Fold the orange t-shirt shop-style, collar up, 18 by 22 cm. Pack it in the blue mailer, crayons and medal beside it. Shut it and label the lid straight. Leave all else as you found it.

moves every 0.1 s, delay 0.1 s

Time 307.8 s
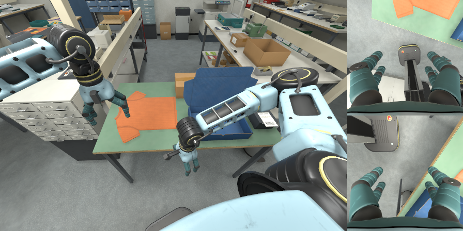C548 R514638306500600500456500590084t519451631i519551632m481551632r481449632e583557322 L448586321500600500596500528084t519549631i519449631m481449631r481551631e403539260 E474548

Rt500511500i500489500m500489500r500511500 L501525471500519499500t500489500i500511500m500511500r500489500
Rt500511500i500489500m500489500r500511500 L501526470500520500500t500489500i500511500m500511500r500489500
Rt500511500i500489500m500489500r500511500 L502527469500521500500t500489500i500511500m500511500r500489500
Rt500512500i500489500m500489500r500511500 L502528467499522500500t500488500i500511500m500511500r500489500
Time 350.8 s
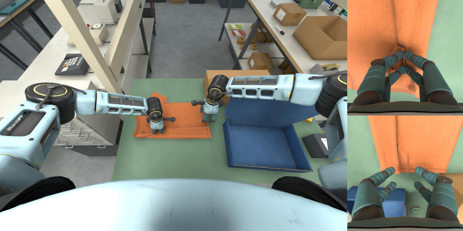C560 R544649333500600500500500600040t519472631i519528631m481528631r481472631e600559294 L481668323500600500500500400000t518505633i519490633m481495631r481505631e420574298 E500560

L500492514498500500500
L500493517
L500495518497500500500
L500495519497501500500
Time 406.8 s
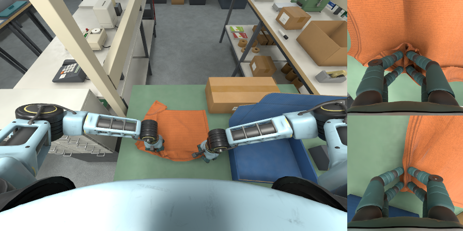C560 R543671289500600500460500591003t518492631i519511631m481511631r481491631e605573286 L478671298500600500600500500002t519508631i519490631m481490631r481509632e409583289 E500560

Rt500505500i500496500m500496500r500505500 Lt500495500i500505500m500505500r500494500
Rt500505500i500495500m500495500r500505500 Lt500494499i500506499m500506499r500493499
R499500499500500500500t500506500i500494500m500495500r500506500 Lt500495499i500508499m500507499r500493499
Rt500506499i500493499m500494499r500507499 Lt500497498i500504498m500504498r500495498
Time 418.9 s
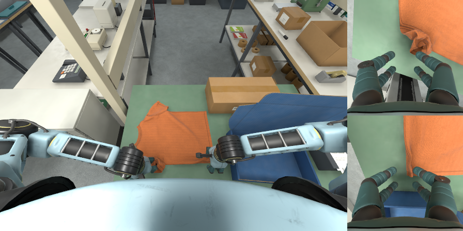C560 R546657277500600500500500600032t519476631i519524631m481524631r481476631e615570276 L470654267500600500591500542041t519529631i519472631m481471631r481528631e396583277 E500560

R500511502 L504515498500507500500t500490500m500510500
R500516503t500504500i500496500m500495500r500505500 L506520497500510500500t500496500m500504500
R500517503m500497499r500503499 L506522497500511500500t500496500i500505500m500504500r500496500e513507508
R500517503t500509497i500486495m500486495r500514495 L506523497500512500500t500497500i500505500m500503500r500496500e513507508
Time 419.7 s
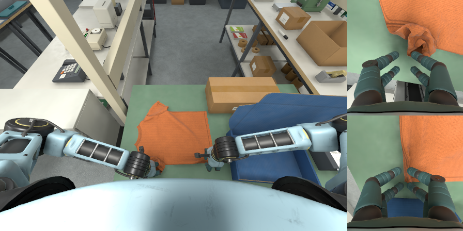C560 R546666279500600500499500600006t519487629i519510628m481508628r481492628e612574278 L473667266500600500598500521019t519518630i519483630m481483630r481517630e402588281 E500560

R500506501 Lt500502501i500498501m500498501r500502501
Lt500502501r500502501
L500501499500501500500
L500500499
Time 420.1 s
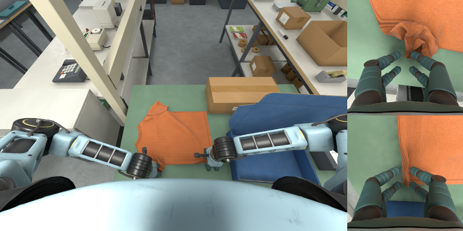C560 R546668280499600500499500600019t519482631i519517631m481517631r481483631e612575278 L474669266500600500598500518021t519519631i519482631m481482631r481518631e404589281 E500560

hold
hold
R500502500 L500502500
R500504500 L499504500
R499506500 L499506501
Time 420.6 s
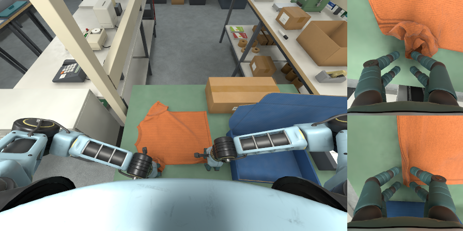C560 R546668280499600500499500600019t519482631i519518631m481517631r481483631e612575278 L474670266500600500598501518022t519519631i519481631m481481631r481519631e404589281 E500560

R499507500501501499500 L499506501
R500507500 L499507501
R500506500 L499506501501500499500
R500504499
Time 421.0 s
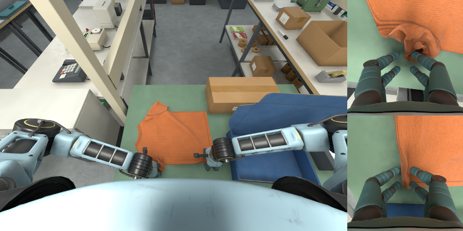C560 R546671280500600500500500600019t519482631i519518631m481517631r481483631e611576278 L474672267500600500598500517022t519519631i519481631m481481631r481519631e404589280 E500560

L499502500
hold
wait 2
Rt500505500i500495500m500495500r500505500 L500500499t500495500i500505500m500504500r500496500
L501500499
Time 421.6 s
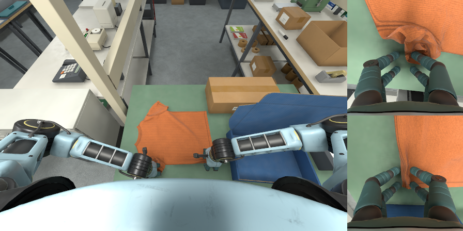C560 R546671280500600500500500600019t519482631i519518631m481517631r481483631e611576278 L473672267500600500598500518022t519519631i519481631m481481631r481519631e404589280 E500560

Rt500505500i500495500m500495500r500505500 Lt500495500i500505500m500504500r500496500
Rt500505500i500495500m500495500r500505500 Lt500495500i500505500m500504500r500496500
R500500499t500505500i500495500m500495500r500505500 Lt500495500i500505500m500504500r500496500
Rt500505500i500495500m500495500r500505500 Lt500495500i500505500m500504500r500496500
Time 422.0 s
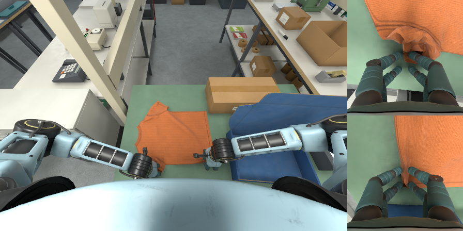C560 R546671280500600500500500600007t519489631i519512631m481512631r481488631e611576278 L474672267500600500598500518009t519512631i519487631m481486631r481514631e404590280 E500560

Rt500505500i500495500m500495500r500505500 L500500499499500501500t500495500i500505500m500504500r500496500
Rt500505500i500495500m500495500r500505500 Lt500495500i500505500m500504500r500496500
Rt500506500i500494500m500494500r500505500 Lt500494500i500505500m500504500r500496500
Rt500507499i500493499m500493499r500506499 L500500499500500500500t500494499i500506499m500504500r500496500
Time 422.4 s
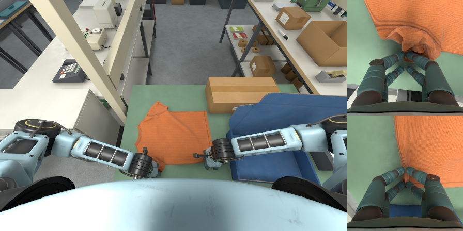C560 R546671280500600500500500600000t519493632i519509632m481508632r481492632e611577278 L474672267500600500598500518000t519508632i519491632m481491631r481510631e404590281 E500560

Rt500503499i500497499m500492499r500508499 Lt500493499i500507499m500504500r500495500
Rt500509496i500487495m500488495r500512495 Lt500497498i500503498m500505500
Rt500519490i500474485m500475485r500525485 Li500503498m500501500r500495500
Rt500526484i500463475m500464474r500536474 Li500503498m500500499r500494499
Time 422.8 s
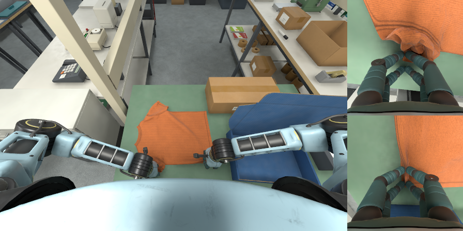C560 R546671280500600500500500600000t519493633i519509633m481508633r481492633e611577278 L474672267500600500598500518000t519507632i519491632m481493632r481507632e404590281 E500560

Rt500528482i500461472m500461471r500538471 Lm500502499r500495499
Rr500537472 Lt500488494i500516492m500516492r500486492
Lt500480489i500528483m500529483r500475483
Lt500474484i500536474m500536474r500467474
L500500500i500536475m500535475r500468475
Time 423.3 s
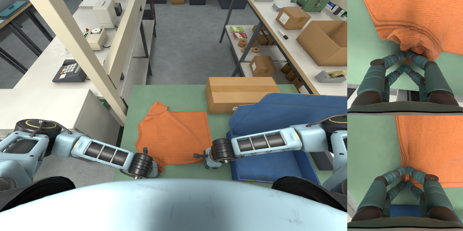C560 R546671280500600500500500600000t519495632i519508633m481508633r481493633e611577278 L474673267500600500598500518000t519507632i519492631m481494631r481504631e404590281 E500560

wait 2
R500499498 L499496498500499500500
L499493496500497500500
R500498499500499501500 L498489494500496500500
R499498499 L498488493501495500500
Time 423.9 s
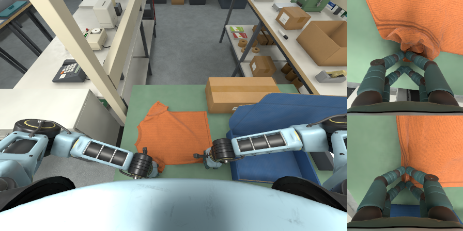C560 R546671280500600500500500600000t519495632i519508633m481508633r481493633e611576278 L474671266500600500598500520000t519507632i519492631m481494631r481504631e404589280 E500560

R499497499 L499490491501494500500
L499493489500493500500
R500497499 L499496486500493500500
L498498484500492500500
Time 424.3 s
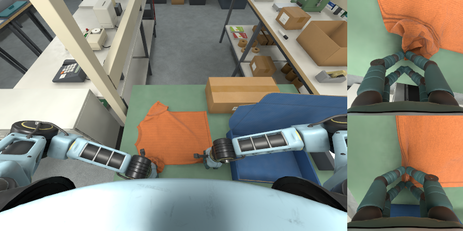C560 R546670280499600500499500600000t519495632i519508633m481508633r481493633e611576278 L473668263500600500596500527000t519507632i519492631m481494631r481504631e403590279 E500560

R500497499 L498500483500492500500
L499501483500493500500
R500497499 L499501484500494500500
L499501486500494500500
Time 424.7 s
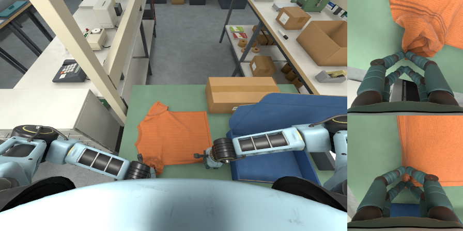C560 R546670280499600500499500600000t519495632i519508633m481508633r481493633e611576278 L473668258500600500594500534000t519507632i519492631m481494631r481504631e402592276 E500560

hold
hold
hold
hold
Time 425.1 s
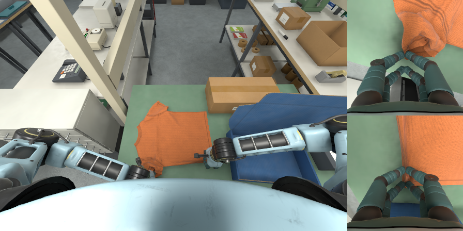C560 R546669280499600500499500600000t519495632i519508633m481508633r481493632e612575278 L473668256500600500593500538000t519507632i519492631m481494631r481504631e402593275 E500560

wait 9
R500498500499500499500 L500495500500495500500
R500496501 L501489502500491500500
R500494502500500498500 L502485503500487500500
R500493502500501498500e497495506 L502483504500485500500
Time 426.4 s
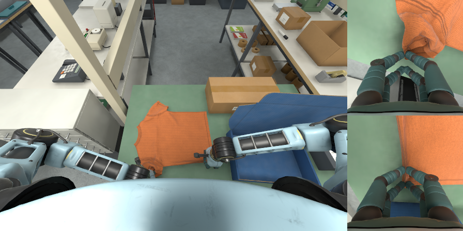C560 R546669280500600500499500600000t519495632i519508633m481508633r481493632e611575278 L473666257500600500590500544000t519507632i519492631m481494631r481504631e401593275 E500560

R500493502500501498500e497495506 L502482505500484500500
R500493502500500498500e497496505 L502481505500484500500
R500494504500500498500 L502481508500484500500
R500494504 L502482511501483500500
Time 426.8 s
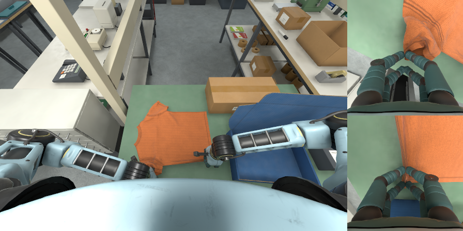C560 R546667281502600500500500600000t519495632i519508633m481508633r481493632e611574280 L474661259500600500582500558000t519507632i519492631m481494631r481504631e401592274 E500560

R500494505 L502484514501483500500
R500494505500500499500 L502485516501483500500
R500493506500500498500 L502485517500483500500
R499493506 L502484519500482500500
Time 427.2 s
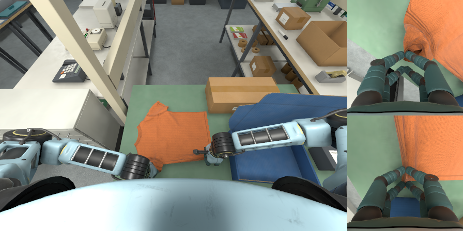C560 R546665283504600499500501600000t519495632i519508633m481508633r481493632e611573281 L475655264500600500568500573000t519506631i519492631m481494631r481504631e400591274 E500560

R499494506 L501484520500482500500e499493505
R500494507500500499500 L501484520500482500500e499493506
R500495507 L501487522500482500500
R500495508500500499500 L502489523501482500500
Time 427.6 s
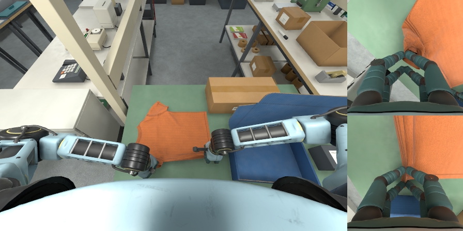C560 R546663285505600499500501600000t519495632i519508633m481508633r481493633e610572281 L475651270500600500554500584000t519506631i519492631m481494631r481504631e399590275 E500560

R500496509 L501491525501482500500
R500496509500500498500 L501491525501482500500
R500496509 L501491526500482500500
R499496508 L501492526500482500500
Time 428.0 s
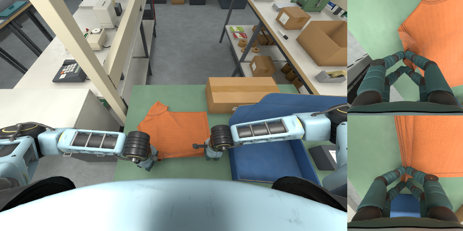C560 R546662289507600499500501600000t519495632i519508633m481508633r481493633e609571283 L475647279500600500534500594000t520506631i519492631m481494631r481504631e399588277 E500560

R499497508 L501493527500482500500
R500498509501500499500 L501494527501482500500
R500499510 L500496528501482500500
R500499510500500498500 L500498528501482500500
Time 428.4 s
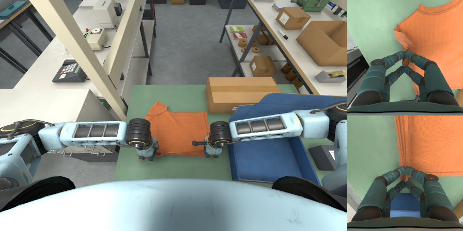C560 R546661291507600499500501600000t519495632i519508633m481508633r481493633e609571283 L476646287500600500517500599000t520506631i519492631m481494631r481504631e400588278 E500560

R500500510 L500500528500482500500
R500500510 L500500528500482500500
R500500509500500499500 L500501527500482500500
R500500509 L500501527501482500500
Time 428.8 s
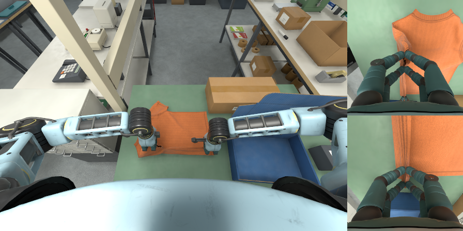C560 R546661295509600499500501600000t519495632i519508633m481508633r481493633e608570285 L476646296500600500497500600000t519506631i519492631m481494631r481504631e401588279 E500560

R500501508501500499500 L499503526501482500500
R499502508 L499504525501483499500
R499503508500500499500 L499506525501483499500
R500503508500500499500 L499508525501483500500
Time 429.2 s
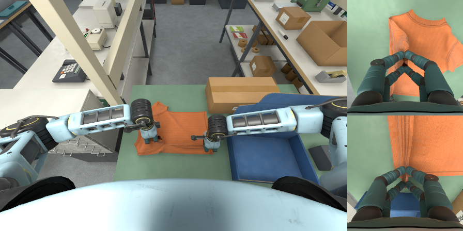C560 R546662298510600500500500600000t519495632i519508633m481508633r481493632e607570286 L476647305500600500478500597000t519506631i519492631m481494631r481504631e403588281 E500560

R500503508500500499500 L499509524501483500500
R500503508 L499508523500483500500
R500504508501500499500 L499508523500484500500
R500504507 L499508522500484500500
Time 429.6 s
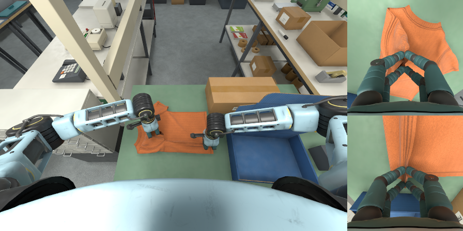C560 R546663301511599499500501600000t519495632i519508633m481508633r481493632e605571287 L475650313500600500458500591000t519506631i519492631m481494631r481504631e406589282 E500560

R500504506500500498500 L499510521501484500500
R499505505 L498511519501484500500
R499505505 L498513517501484500500
R500505504500500499500 L498513515501484500500
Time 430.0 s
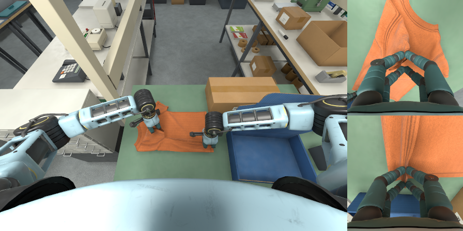C560 R546664303512599499500501600000t519495632i519508633m481508633r481493633e604571288 L475653319500600500444500583000t519506631i519492631m481494631r481504631e408591283 E500560

R500505504 L498513514501485500500
R500505504501500499500 L498512514501485500500
R500505504 L498512514500486500500
R500504504 L498511513500487500500
